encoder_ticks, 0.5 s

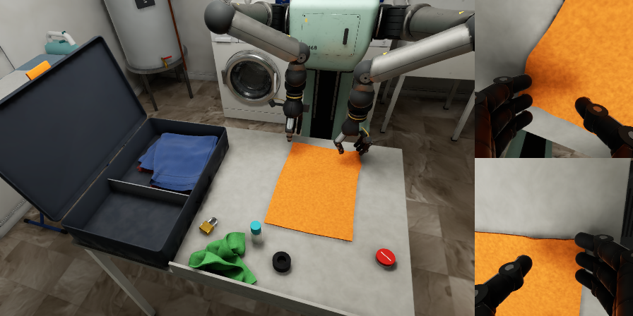R joints 114 17 -117 137 -65 -9 24, 375 -78 80, 21 0 -98, -98 -2 -21, 47, tips 0 -33 145, 23 31 146, 0 31 146, -23 31 146. L joints 112 32 -122 129 -64 3 -62, 394 148 63, -1 1 -100, 43 -90 -1, 46, tips 0 32 145, 23 -32 147, 0 -31 147, -23 -31 147. Torso joints 685. Base. Camera 1267 105 853, -64 -31 -70, -34 93 -10
3345,2237,715,3603,1305,1949,2324,47,0,-33,145,23,31,146,0,31,146,-23,31,146,3319,2415,665,3518,1320,2077,1342,46,0,32,145,23,-32,147,0,-31,147,-23,-31,147,685,0,0,2048

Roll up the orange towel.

3341,2243,725,3566,1313,2007,2288,47,0,-34,144,23,30,146,0,32,146,-23,32,146,3326,2418,687,3527,1305,2088,1576,46,0,32,145,23,-31,147,0,-30,147,-23,-31,146,687,0,0,2048
